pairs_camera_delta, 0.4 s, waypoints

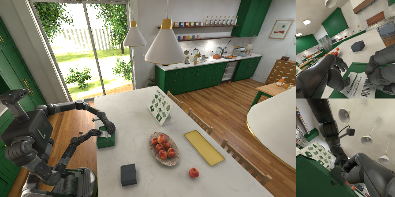R -477 347 1226, 88 20 43, 36 -88 -32, 0, tips 15 42 124, 21 54 125, 4 52 124, -12 49 121, -28 51 110. L -383 352 1240, 23 97 8, -74 12 66, 24, tips 12 -31 123, 21 -70 125, 4 -70 125, -12 -71 121, -27 -73 109. Base. Camera 1042, -1 -85 -53

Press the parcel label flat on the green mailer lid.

R: position x=+0 y=+0 z=+0 thumb thumb_x=+0 thumb_y=+10 thumb_z=-4 index index_x=-1 index_y=-8 index_z=-3 middle middle_x=+1 middle_y=-5 middle_z=-3 ring ring_x=+0 ring_y=+0 ring_z=+0 little little_x=+0 little_y=+0 little_z=+0 | L: position x=-11 y=+14 z=+4 rotation rx=-0.1 ry=+0.0 rz=+0.5 grip=+15 thumb thumb_x=+4 thumb_y=+16 thumb_z=+3 index index_x=+0 index_y=+0 index_z=+0 middle middle_x=+0 middle_y=+0 middle_z=+0 ring ring_x=+0 ring_y=+0 ring_z=+0 little little_x=+0 little_y=+0 little_z=+0 | base forward=+0 left=+0 turn_left=+0.0
